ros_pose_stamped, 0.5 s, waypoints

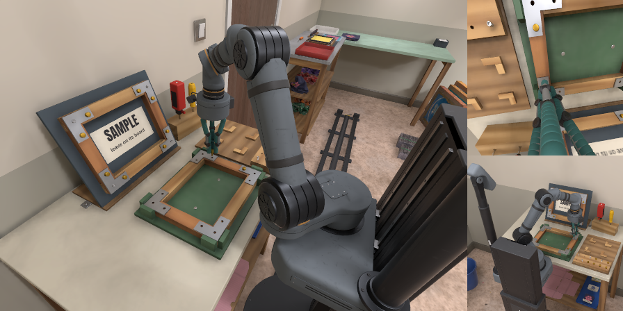R 473 -104 69, 0 0 -100, -58 81 0, 11. Base. Camera 124 487 582, 32 -72 -62, -89 -46 7
pose: {position: {x: 0.4728, y: -0.1045, z: 0.0685}, orientation: {x: -0.306, y: 0.952, z: 0.001, w: 0.002}}
gripper: {position: 0.0112}
base: {forward: 0.0000, left: 0.0000, turn_left: 0.000}

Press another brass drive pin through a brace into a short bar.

pose: {position: {x: 0.4719, y: -0.1058, z: 0.0538}, orientation: {x: -0.306, y: 0.952, z: 0.001, w: 0.002}}
gripper: {position: 0.0004}
